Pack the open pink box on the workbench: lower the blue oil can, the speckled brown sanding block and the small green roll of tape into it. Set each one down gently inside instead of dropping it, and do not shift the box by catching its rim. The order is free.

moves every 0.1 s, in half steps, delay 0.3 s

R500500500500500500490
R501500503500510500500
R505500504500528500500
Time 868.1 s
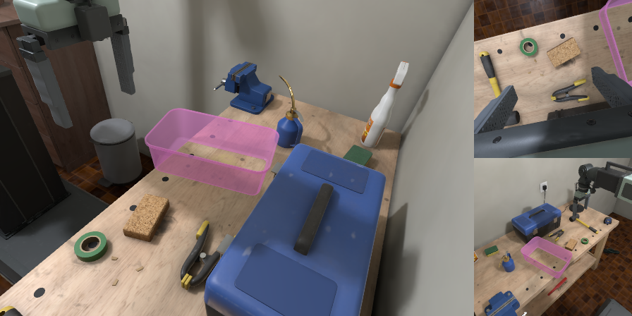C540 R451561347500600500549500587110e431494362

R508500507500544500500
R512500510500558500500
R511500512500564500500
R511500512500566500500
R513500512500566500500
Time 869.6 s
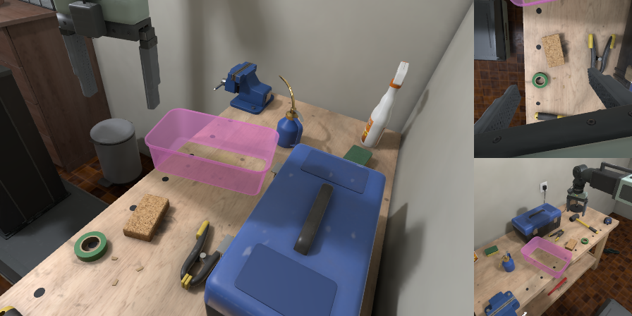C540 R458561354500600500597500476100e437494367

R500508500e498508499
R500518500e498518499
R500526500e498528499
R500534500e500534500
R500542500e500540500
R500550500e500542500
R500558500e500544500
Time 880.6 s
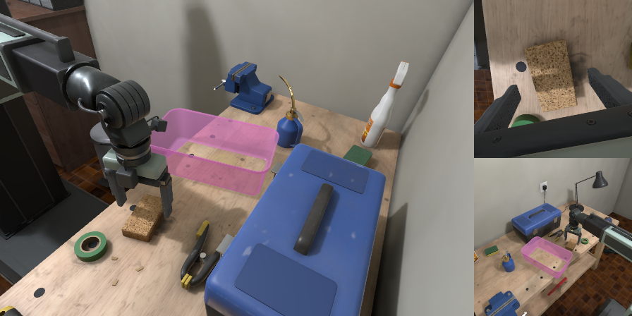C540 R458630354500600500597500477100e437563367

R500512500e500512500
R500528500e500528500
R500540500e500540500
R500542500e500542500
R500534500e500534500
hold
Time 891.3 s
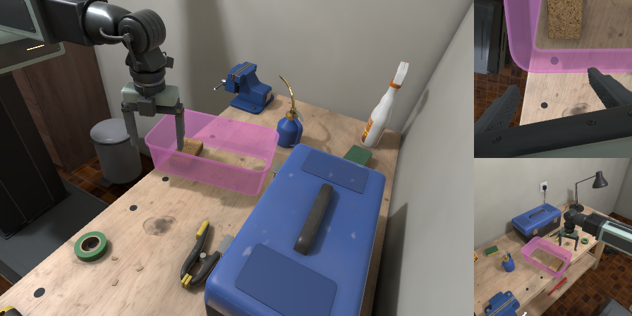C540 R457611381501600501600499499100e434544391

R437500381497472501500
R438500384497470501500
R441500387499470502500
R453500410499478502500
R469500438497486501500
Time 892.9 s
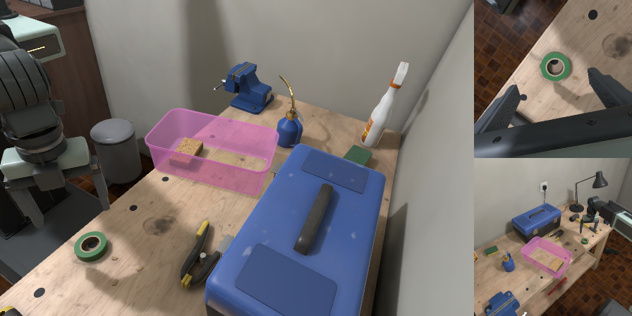C540 R432615334500600500592500540100e415549352

R500556500e499542502
R500554500e499544502
R500546500e499542502
R500530500e499530502
hold
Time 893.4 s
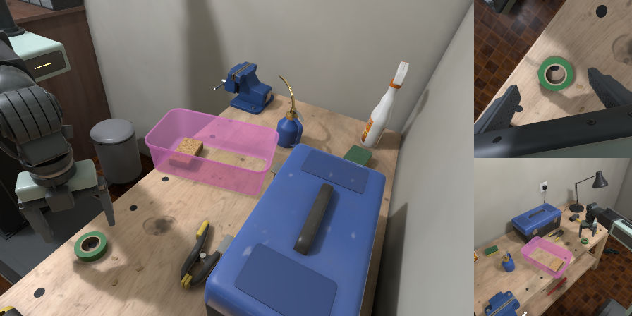C540 R432627334500600500592500539100e415562352

hold
hold
hold
hold
R500510500e499510502
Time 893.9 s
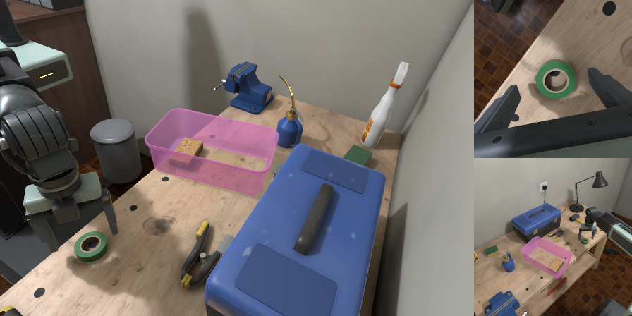C540 R432632334500600500592500539100e415565352

R500526500e499526502
R500538500e499538502
R500536500e499536502
R500524500e499524502
hold
hold
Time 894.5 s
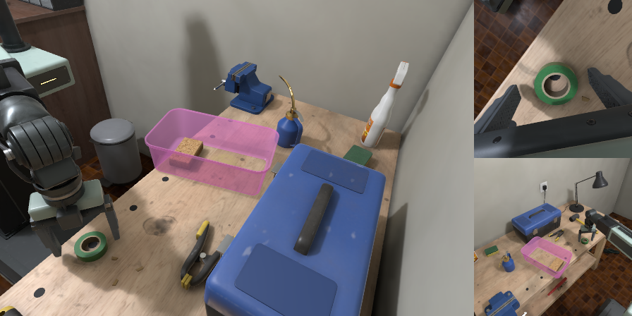C540 R432639334500600500592500539100e415572352

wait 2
R500500500500500500460
R500500500500500500460
R500500500500500500460
R500500500500500500460
R500500500500500500460
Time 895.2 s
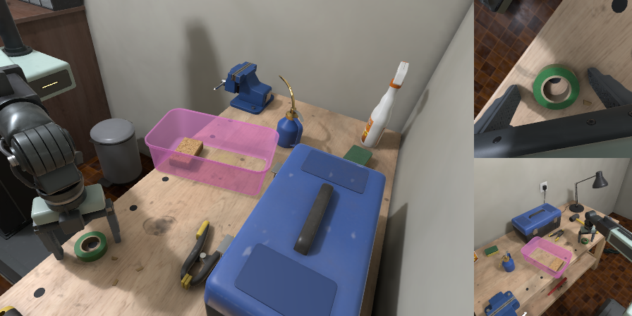C540 R432640334500600500592500539099e415573352

R500500500500500500490
R500500500500500500490
R500500500500500500490
hold
hold
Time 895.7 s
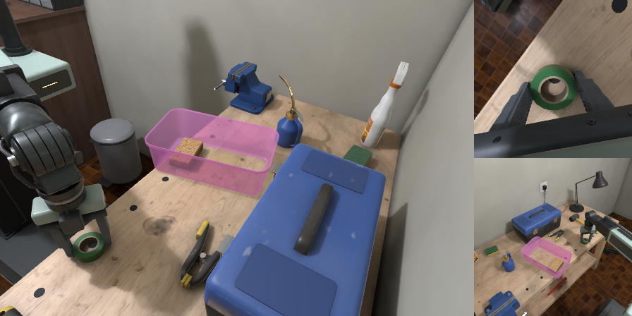C540 R432640334500600500592500539061e415573352

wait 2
R500496500
R500488500e499488502
R500474500e499474502
R500460500e499464502
R500448500e499456502
R500442500e499456502
R500442500e499456502
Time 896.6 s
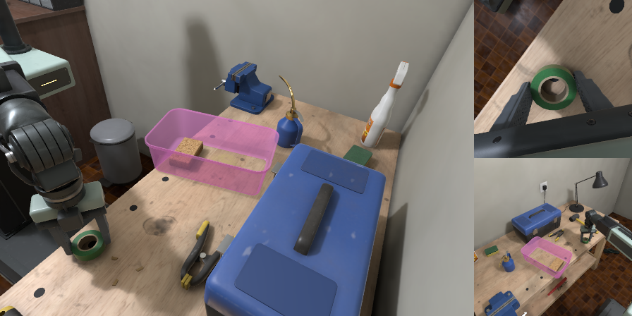C540 R432636334500600500592500539061e415568352

R500442500e499458502
R500442500e499458502
R500444500e499458502
R500444500e499456502
R500444500e499458502
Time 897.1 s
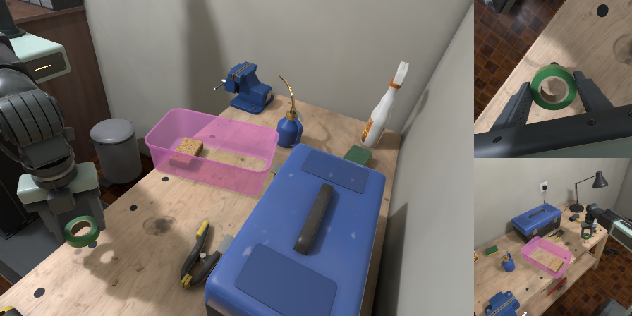C540 R432624334500600500592500539061e415556352

R500448500e499456502
R500458500e499460502
R500476500e499476502
hold
hold
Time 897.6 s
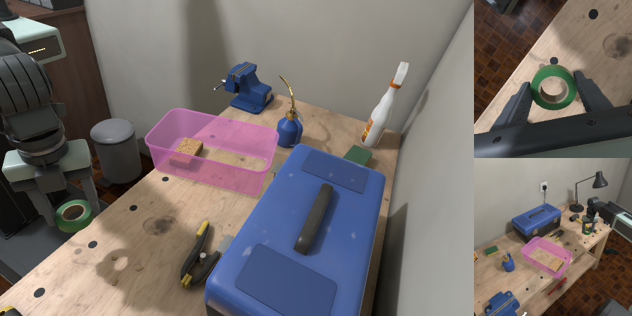C540 R432613334500600500592500539061e415545352

R517500524500496500500
R539500550500494500500
R559500571500490500500
R570500583501488498500
R575500589501488498500
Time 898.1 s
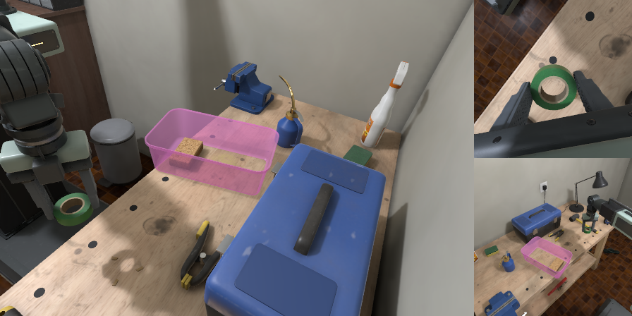C540 R434610336500600500591500541061e416543354

R575500589500486500500
R576500591502486501500
R575500589503488499500
R575500589501488498500
R575500589501486498500
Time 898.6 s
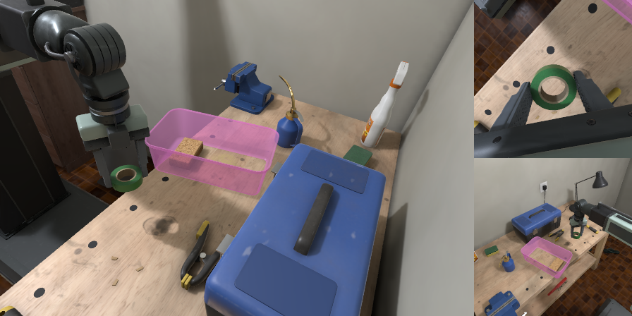C540 R455610361499600499586501552061e436543377

R574500591503486499500
R574500591503488499500
R575500589501488498500
R573500586501488498500
R558500569503490499500
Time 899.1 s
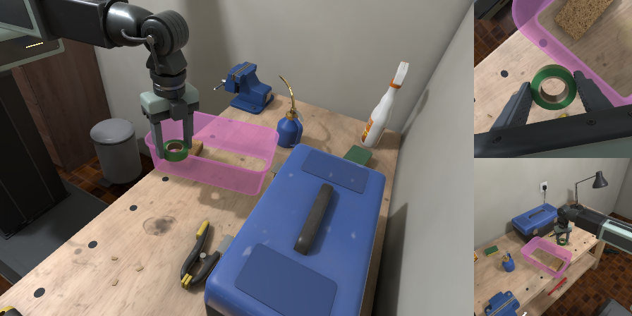C540 R475610386499600499579501562061e454543397

R538500546503492499500
R518500523
R506500506
R500500500
hold
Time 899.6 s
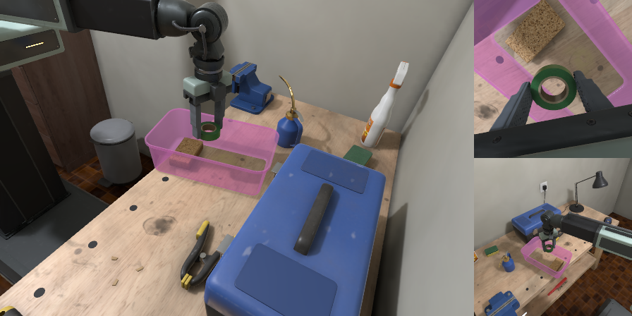C540 R491610404500600500573500569061e466543410

hold
R500508500e502508501
R500520500e502522501
R500536500e502534501
R500548500e502542501
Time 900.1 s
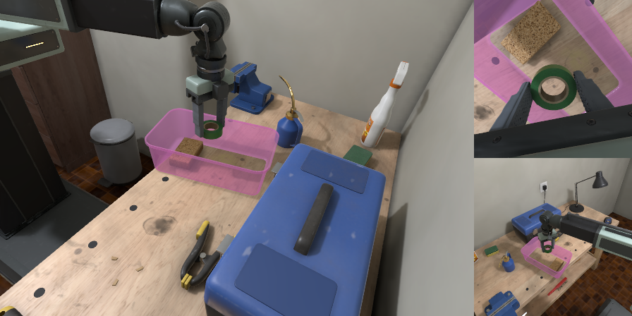C540 R491610404500600500573500569061e466543410

R500556500e502544501
R500556500e502544501
R500556500e502544501
R500556500e500544500
R500556500e500544500
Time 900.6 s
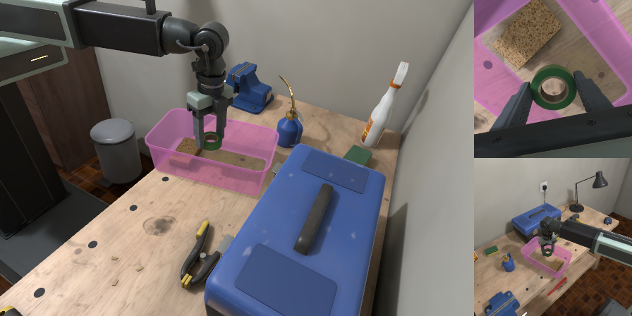C540 R491622405500600500573500569061e466554410

R500556500e500542500
R500556500e500542500
R500552500e500544500
R500540500e500540500
R500524500e500524500
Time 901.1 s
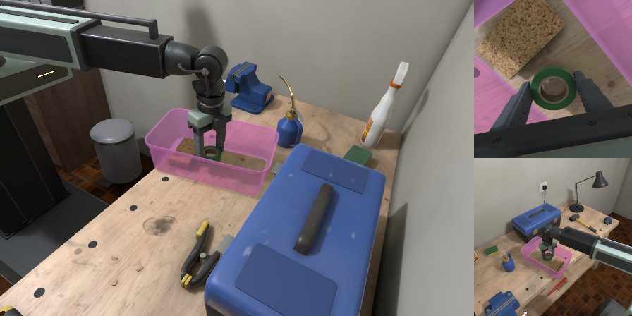C540 R491633405500600500573500569061e466564410

R498506499
hold
hold
R501500498500500500513
hold
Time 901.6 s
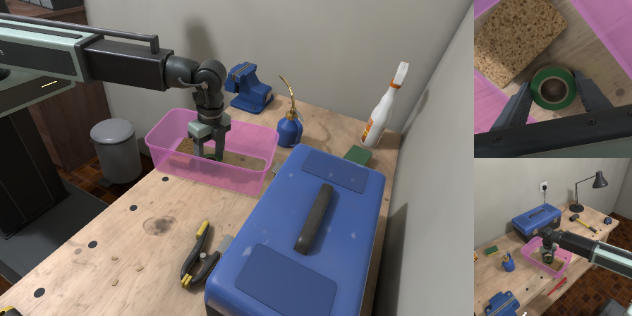C540 R491640405500600500573500569061e466573410

hold
hold
hold
hold
R500498500
R499492502
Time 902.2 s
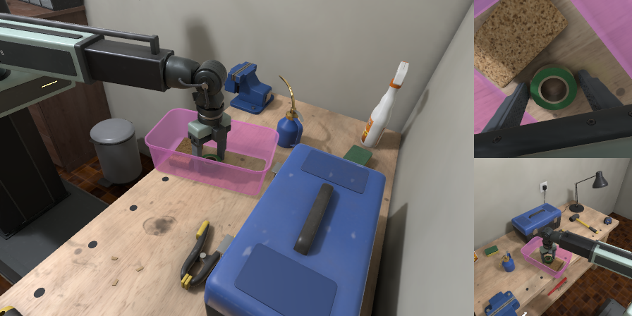C540 R491640404500600500573500569074e466573410

R499482502e502482501
R500472500e502472501
R500462500e502464501
R500452500e502458501
R500442500e502456501
R500444500e502456501
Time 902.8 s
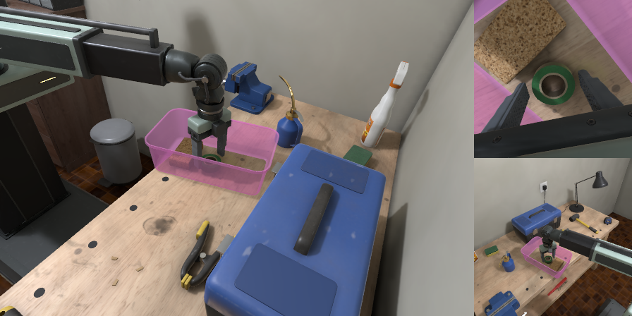C540 R491634404500600500573500569074e466567410

R500442500e502458501
R500444500e502458501
R500442500e502458501
R500442500e502458501
R498444499e502458501
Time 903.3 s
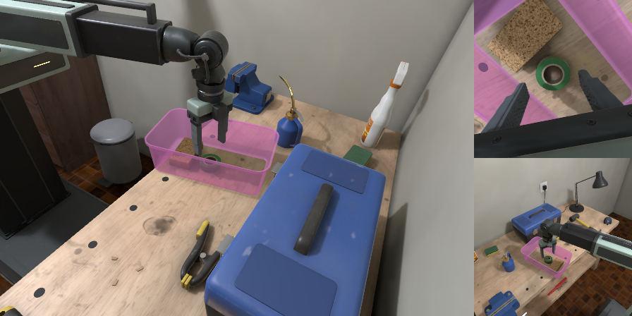C540 R491621404501600500573500569074e466554410

R498444499e502458501
R500444500e502458501
R500444500e502458501
R500444500e502458501
R500442500e502456501
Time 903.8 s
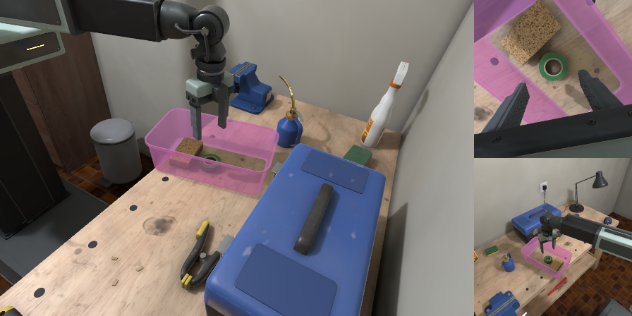C540 R491609404501600500573500569074e466542410

R500442500e502458501
R500444500e502458501
R500450500e502458501
R500460500e502460501
R500476500e502476501
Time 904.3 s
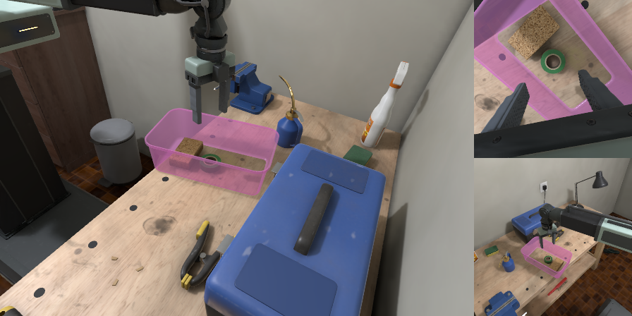C540 R491596404501600500573500569074e466529410

R500492500
hold
hold
hold
R529498515498498499506
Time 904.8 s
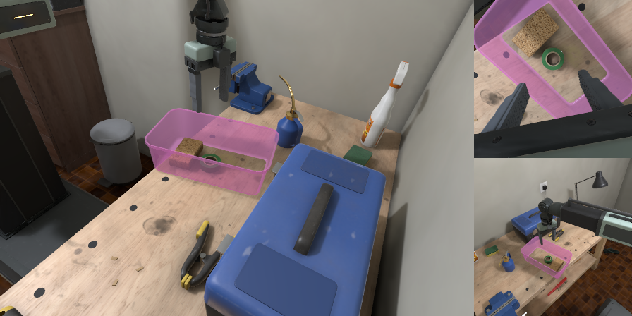C540 R491591404500600500573500569074e466524410

R561498532496498499500
R590500547495496496500
R604500556494496494500
R611498560494494492500
R614498564494494492500
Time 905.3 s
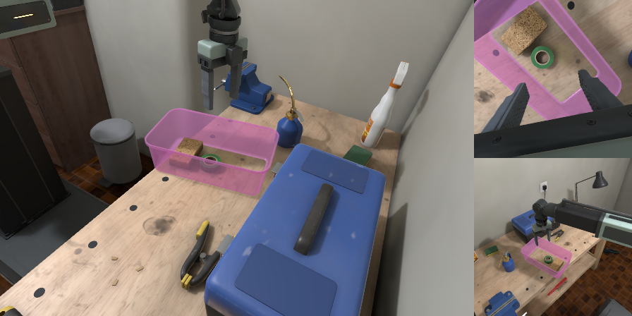C540 R503591411502600497571501570074e477524417

R613498561494494492500
R613498561494496492500
R613498561494496492500
R609498560494494492500
R587496549496494492500
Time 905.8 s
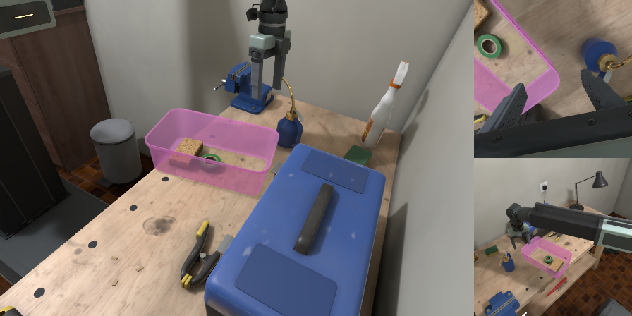C540 R534590427507599492568501573080e504524434

R557496531
R529498515499498496500
hold
hold
hold
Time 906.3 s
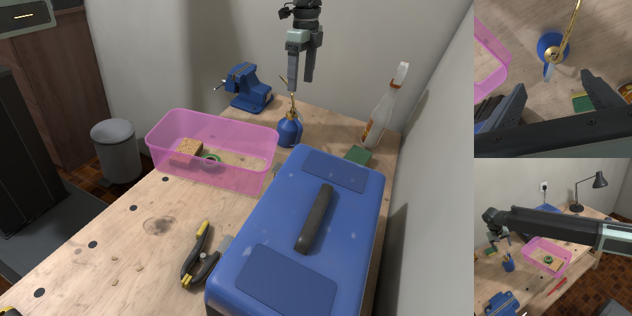C540 R554590438512599488565501576080e521524446

hold
R500508500e500508500
R500520500e500522500
R500536500e503534499
R500550500e503542497
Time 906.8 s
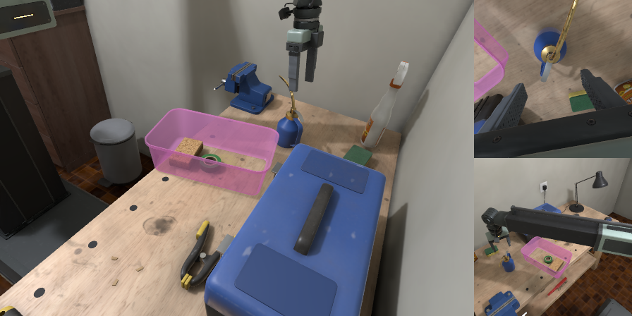C540 R554590438513598489565500576080e520524446

R500558500e506544495
R500558500e505544497
R500556500e503542499
R500554500e500542500
R500554500e500542500
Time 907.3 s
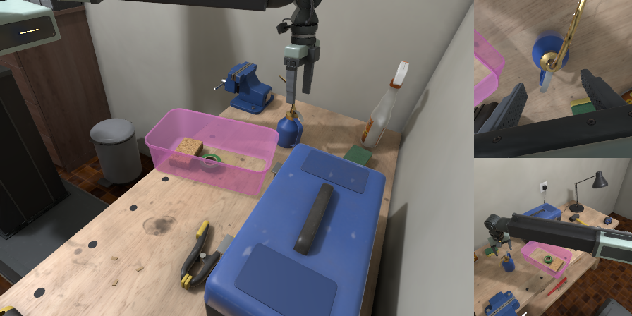C540 R554601438512599489565500576080e521533446

R500554500e500542500
R500550500e499542502
R500538500e497538503
hold
hold
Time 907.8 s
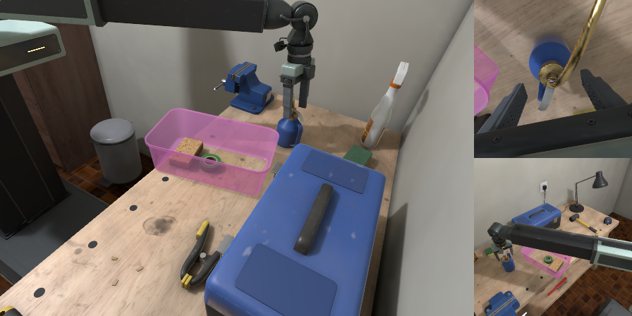C540 R554614438512599489565500576080e521548446

hold
hold
hold
R500500500500500500460
R500500500500500500460
R500500500500500500460
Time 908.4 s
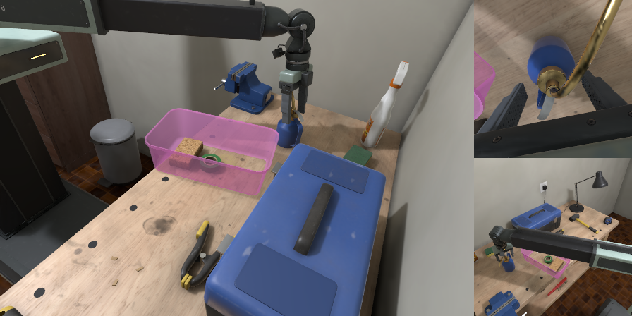C540 R554617438513599489565500576080e520551446

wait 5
R500500500500500500460
R498500499500500500460
hold
hold
hold
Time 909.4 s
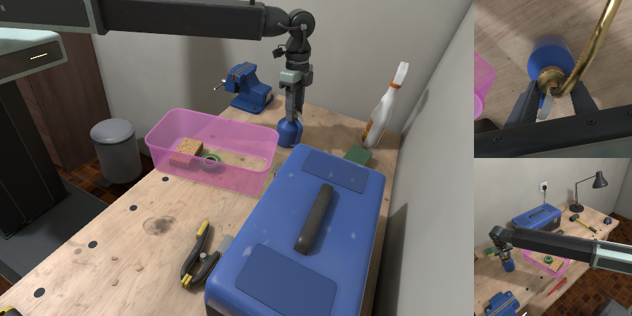C540 R554617439513599489565500576040e520551446

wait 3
R500498500
R500488500e502488501
R500472500e502474501
R500458500e499462502
R500446500e497456503
R500440500e494456505
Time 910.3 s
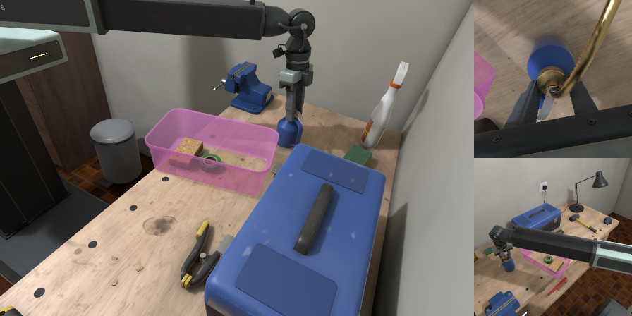C540 R554615438513599489565500576039e520548446

R497440501e494456505
R497442501e497458501
R500442500e500458500
R500440500e500456500
R498442499e499456502
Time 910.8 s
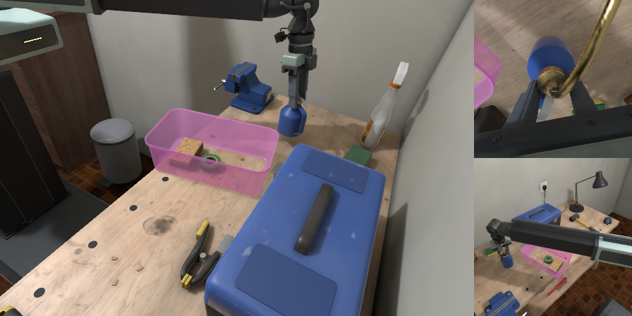C540 R554603439514598488565500576039e520535447

R498444499e500458500
R500448500e503456499
R500458500e505460497
R498474499
hold
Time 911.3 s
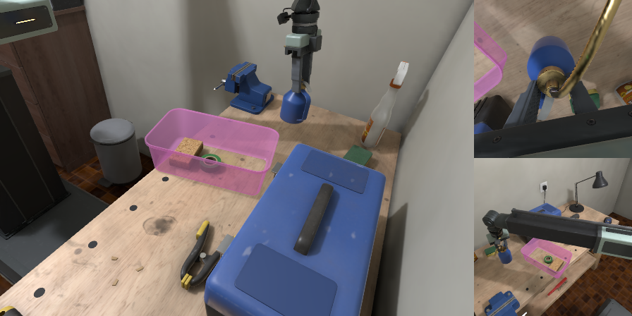C540 R554590438514598488565500576039e520523446

hold
hold
hold
R482500484500496500500
R462500467500488500500
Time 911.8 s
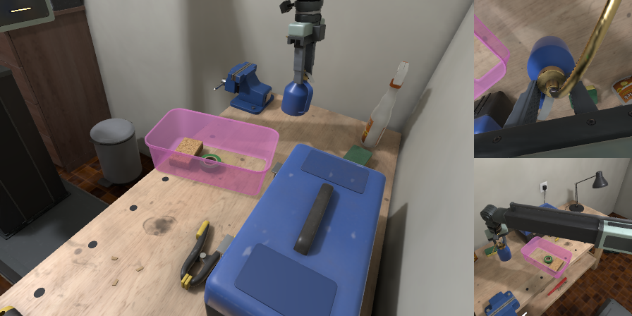C540 R554586438513599489565500576039e520520446

R444498451500482500500
R433498439500480500500
R428498435500478500500
R428498435499478502500
R432498436499478502500
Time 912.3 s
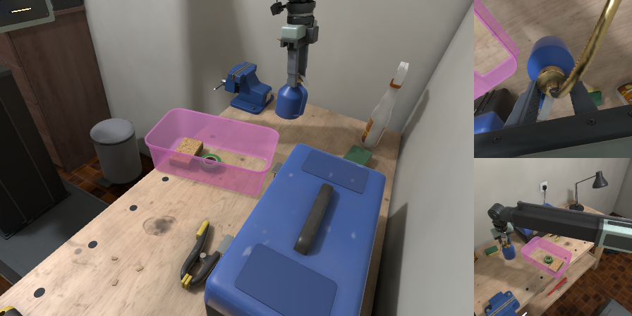C540 R545586430514598490557500582039e508520436

R430500436500478500500
R428500435500478500500
R431498438499480502500
R448498452499484502500
R464500468497488501500
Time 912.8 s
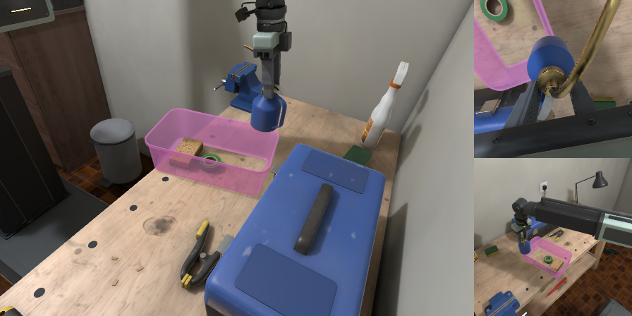C540 R525586412517598494538499593039e487520418

R482500484
R495500494500500500500
hold
hold
R497500501
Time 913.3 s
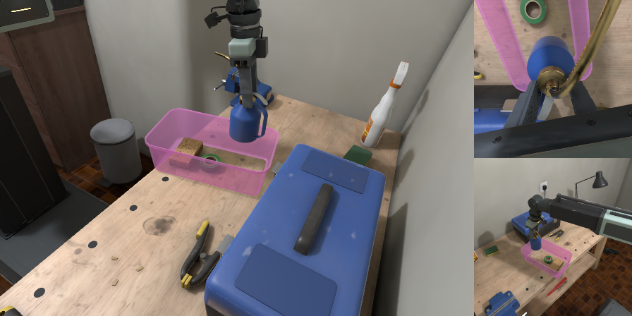C540 R515586403517598495527501596039e479520411

R497506501e497510501
R500520500e498522499
R500534500e500534500
R500548500e503542499
R498554499e504544499
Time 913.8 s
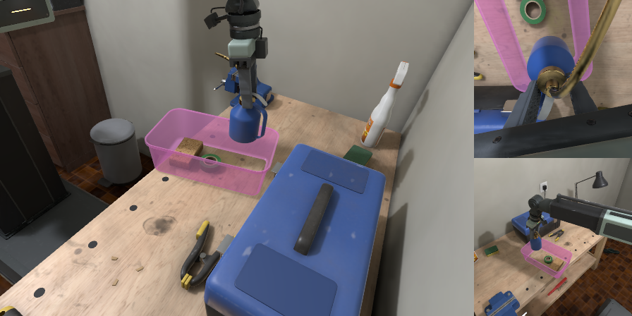C540 R515587403517598495528500596039e479522411

R498552499e503544499
R500552500e500544500
R499552502e502542501
R499552502e500542500
R498552499e500542500
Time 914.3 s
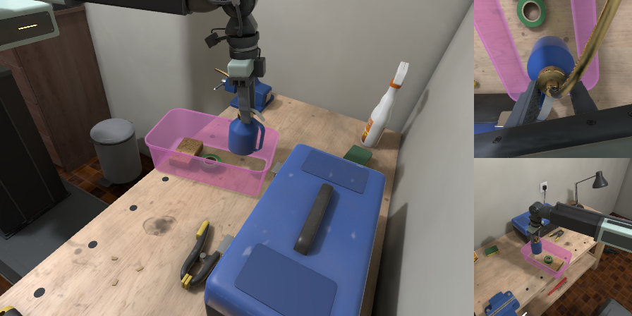C540 R515599403516599495528500596039e480534411

R498552499e500544500
R500548500e498542499
R500540500e496544501
R500524500e497528501
Re498510499
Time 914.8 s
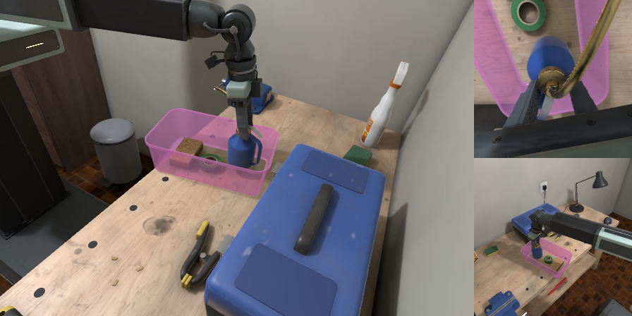C540 R515611403516599495528500596039e480547411

hold
hold
R500500500
hold
R500502500500500500529
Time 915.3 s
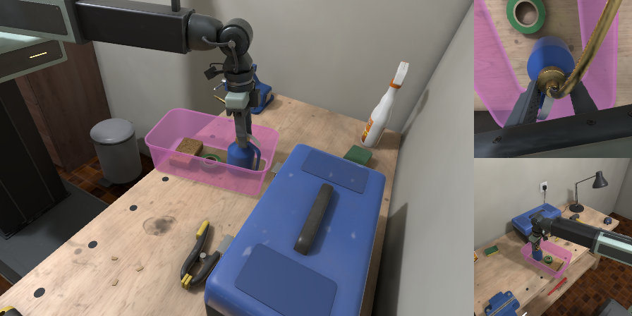C540 R515616403517598495528500596039e479550411

hold
hold
hold
hold
hold
hold
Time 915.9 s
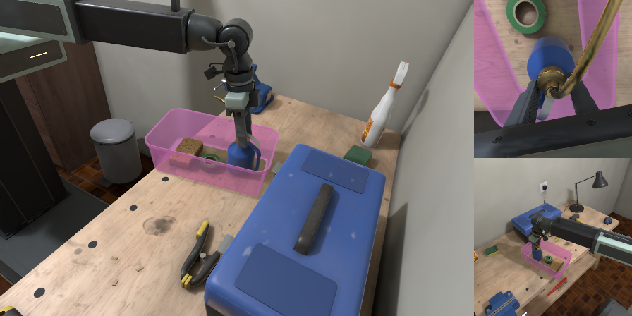C540 R515616403517598495528500596069e479550411

hold
R500496500
R500488500e500488500
R500474500e500476500
R500462500e500464500
R500450500e496458501
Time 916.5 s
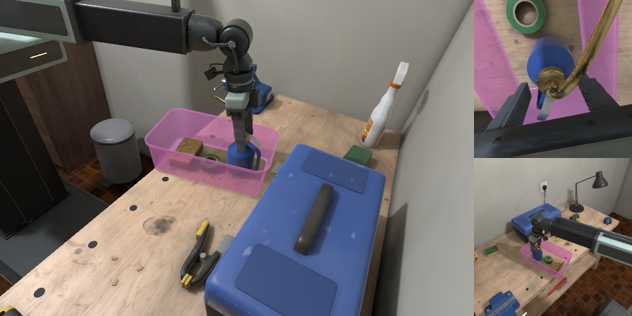C540 R515615403517598495528500596068e479549411

R500442500e493456502
R500442500e493456502
R500444500e497456501
R500444500e498458499
R500444500e497458501
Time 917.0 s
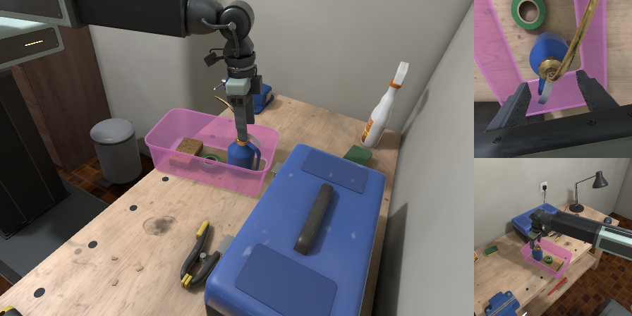C540 R515605403518598495528500596068e479537411

R500444500e497458501
R500444500e498456499
R498444499e498458499
R498446499e498458499
R500450500e502458501
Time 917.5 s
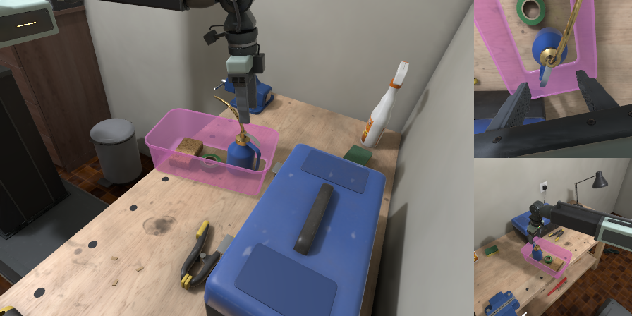C540 R515592403518598495528500596068e479525411

R500458500e507458498
R500474500e504474499
hold
hold
hold
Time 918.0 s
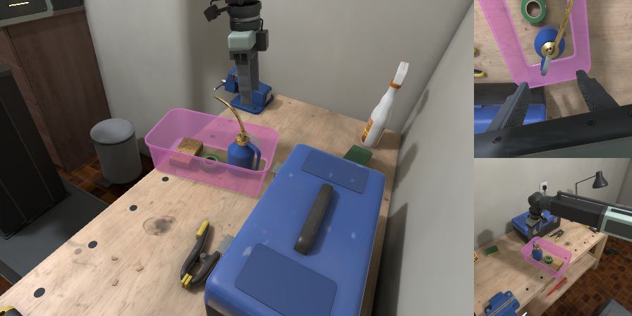C540 R515580403517598495528500596068e479514411

hold
hold
hold
hold
hold
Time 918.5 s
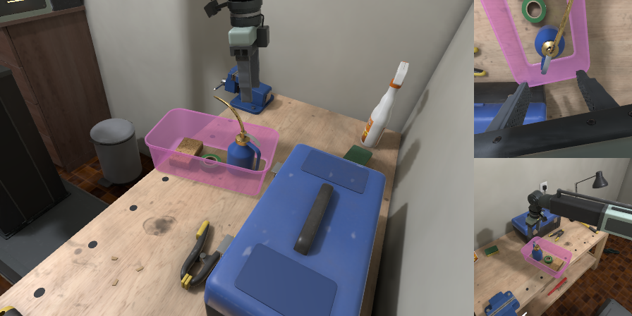C540 R515580403517598495528500596068e479514411

hold
hold
hold
hold
hold
